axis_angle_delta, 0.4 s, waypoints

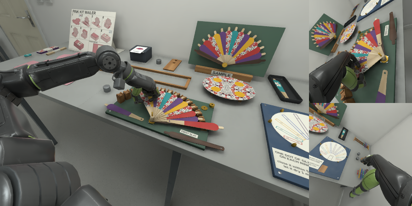R 440 -385 1163, 0 0 -100, 100 0 0, 96, tips 15 -12 123, 21 106 124, 4 106 125, -13 107 122, -28 104 102. L 422 323 898, 7 3 -100, -77 63 -3, 11, tips 17 -28 106, 18 -63 107, 7 -44 69, -10 -41 62, -21 -40 56. Base. Head 35 40. Camera 90 49 1252, 63 44 -64, 58 -82 0

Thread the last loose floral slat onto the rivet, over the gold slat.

right position: 0.0 0.0 0.0
left position: 0.0 0.0 -0.1; rotation: 0.85 -0.25 -0.47 0.4; gripper: 1.8; thumb: -0.1 0.6 0.0; index: -0.1 -0.6 0.0; middle: 0.0 0.0 0.1; ring: 0.0 0.0 0.1; little: 0.0 0.0 0.0
base: 0.0 0.0 0.0
